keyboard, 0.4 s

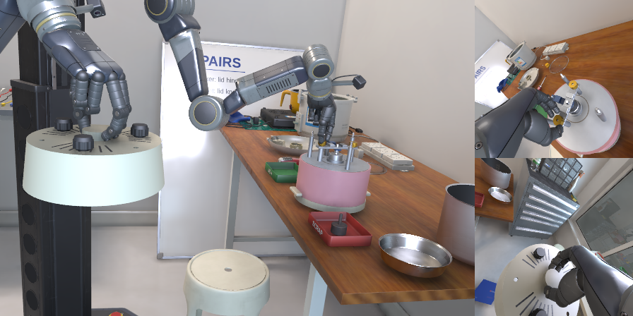R -189 154 631, 0 100 0, 89 0 -45, 32, tips 14 23 124, 24 69 125, 6 71 125, -10 43 56, -22 42 51. L 262 266 1198, 0 100 0, -41 0 -91, 22, tips 16 -28 124, 23 -65 126, 6 -65 125, -10 -39 64, -21 -40 56. Base. Camera 460, 2 28 96, 100 -9 0

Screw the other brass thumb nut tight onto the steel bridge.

R> x15 middle 0 0 1 L> f6 s1 q12 ring 0 0 1 little 0 0 1
